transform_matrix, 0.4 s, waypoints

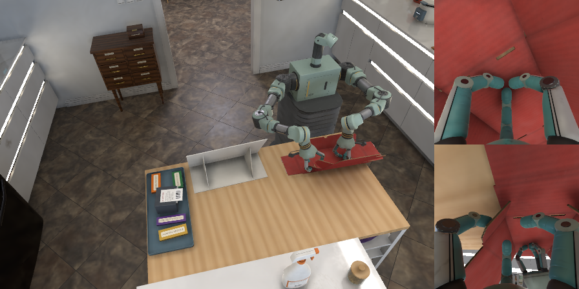R 599 -244 50, 17 34 -93, -73 67 11, 51, tips 0 -34 134, 29 17 134, -28 17 134. L 564 -34 4, 17 -1 -98, 98 -7 17, 11, tips 0 13 132, 12 -7 133, -12 -7 133. Base. Camera 1558 -893 1370, -69 9 -72, 21 97 -8
right matrix: -0.661 -0.731 0.170 0.599 -0.658 0.673 0.336 -0.244 -0.361 0.110 -0.926 0.050; gripper: 0.051; thumb: 0.000 -0.034 0.134; index: 0.029 0.017 0.134; middle: -0.028 0.017 0.134
left matrix: 0.070 0.982 0.174 0.564 0.998 -0.069 -0.011 -0.034 0.001 0.175 -0.985 0.004; gripper: 0.011; thumb: 0.000 0.013 0.132; index: 0.012 -0.007 0.133; middle: -0.012 -0.007 0.133
base: 0.000 0.000 0.000

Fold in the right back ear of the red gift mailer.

right matrix: -0.860 -0.475 0.187 0.593 -0.441 0.876 0.197 -0.225 -0.257 0.087 -0.962 0.051; gripper: 0.050; thumb: 0.000 -0.033 0.134; index: 0.029 0.017 0.133; middle: -0.029 0.017 0.134
left matrix: 0.072 0.977 0.203 0.564 0.997 -0.070 -0.018 -0.035 -0.003 0.204 -0.979 -0.012; gripper: 0.028; index: 0.024 -0.012 0.142; middle: -0.024 -0.012 0.140
base: -0.001 0.000 0.000
